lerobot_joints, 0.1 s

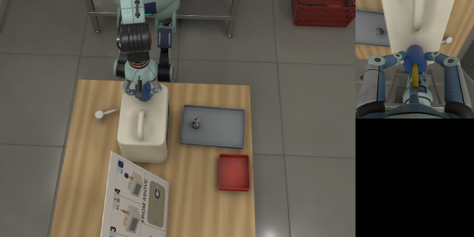R joints -13 30 72 -2 69 126, 553 122 218, -1 0 -100, -38 -92 0, 43, tips 0 -28 146, 24 18 146, -28 12 146. Torso joints 231. Camera 1185 313 1310, -44 -6 -89, -12 99 -1
{"j1.pos": -12.5, "j2.pos": 29.7, "j3.pos": 72.2, "j4.pos": -2.2, "j5.pos": 69.0, "j6.pos": 125.6, "grip.pos": 30, "thumb_x.pos": 0.0, "thumb_y.pos": -28.2, "thumb_z.pos": 145.5, "index_x.pos": 23.8, "index_y.pos": 17.9, "index_z.pos": 145.5, "middle_x.pos": -27.5, "middle_y.pos": 11.7, "middle_z.pos": 145.7, "t1.pos": 231.2}

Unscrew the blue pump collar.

{"j1.pos": -12.6, "j2.pos": 29.7, "j3.pos": 72.1, "j4.pos": -2.4, "j5.pos": 69.1, "j6.pos": 99.7, "grip.pos": 20, "thumb_x.pos": 0.0, "thumb_y.pos": -14.9, "thumb_z.pos": 140.3, "index_x.pos": 11.1, "index_y.pos": 0.9, "index_z.pos": 138.3, "middle_x.pos": -5.8, "middle_y.pos": 7.7, "middle_z.pos": 137.6, "t1.pos": 231.3}
